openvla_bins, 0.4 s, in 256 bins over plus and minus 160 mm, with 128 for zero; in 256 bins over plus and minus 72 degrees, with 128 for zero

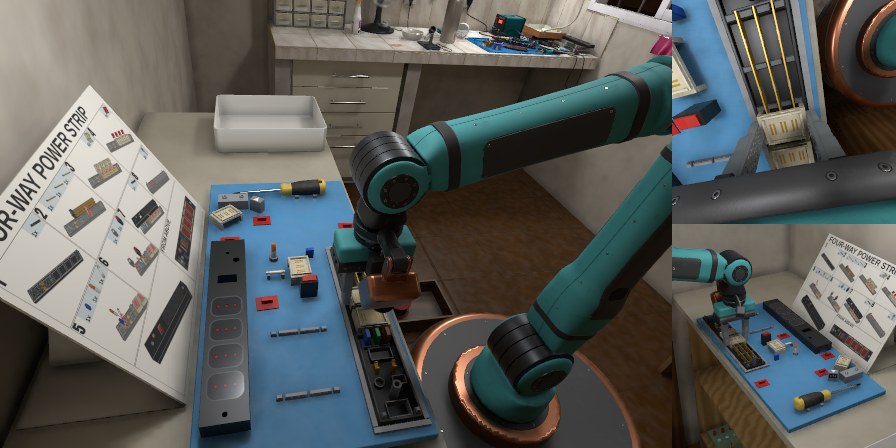R 46 112 640, -9 79 61, 98 -5 21, 50. Camera 514, 9 -79 -61

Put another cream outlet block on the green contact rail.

128 128 128 128 128 128 151
